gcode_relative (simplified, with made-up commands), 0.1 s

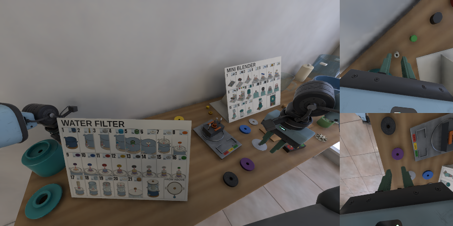R 383 -417 154, 0 0 -100, 96 26 0, 27. L 642 310 46, 15 -14 -98, -67 -74 0, 28. Base. Head -12 43. Camera 200 -18 561, 71 -16 -69, -21 -98 0

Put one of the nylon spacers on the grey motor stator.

T2 G91 G1 X1.5 Y-1.5 Z-9.0
